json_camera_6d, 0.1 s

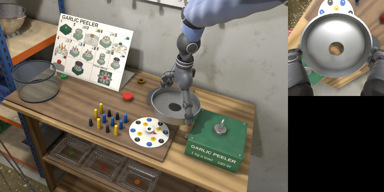R 127 28 942, -7 76 65, -32 -63 71, 152, tips 0 -106 167, 15 107 167, -15 107 167. Camera 752, 7 -78 -63
{"arm": {"position": [0.127, 0.028, 0.942], "rotation": [-0.944, 0.162, -0.288, -0.324, -0.630, 0.706], "gripper": 0.152, "thumb": [0.000, -0.106, 0.167], "index": [0.015, 0.107, 0.167], "middle": [-0.015, 0.107, 0.167]}}

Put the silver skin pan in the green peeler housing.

{"arm": {"position": [0.173, 0.024, 0.913], "rotation": [-0.944, 0.160, -0.288, -0.323, -0.627, 0.709], "gripper": 0.152, "thumb": [0.000, -0.074, 0.179], "index": [0.015, 0.078, 0.178], "middle": [-0.015, 0.083, 0.177]}}
